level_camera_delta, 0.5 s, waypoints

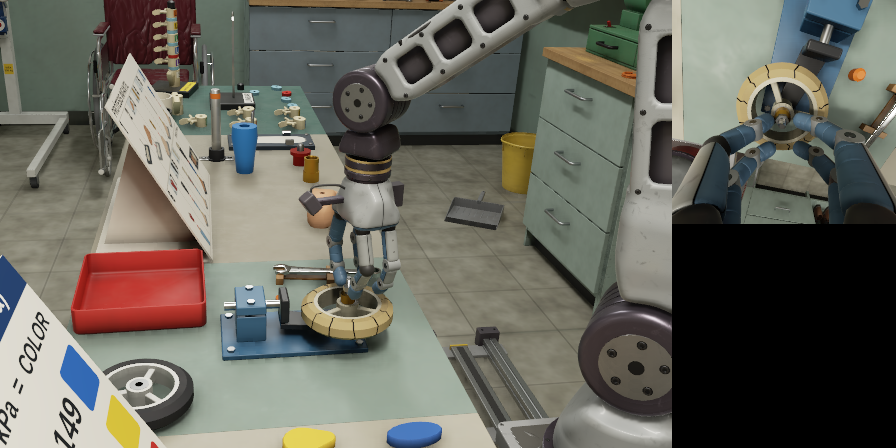R 53 462 887, 0 100 0, -44 0 90, 21, tips 19 -18 147, 18 18 146, -18 18 146, -18 -18 146. Camera 551, 2 39 92, 100 -4 0

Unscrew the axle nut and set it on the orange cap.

R497500480499634499499t500500500i500500500m500500500r500500500
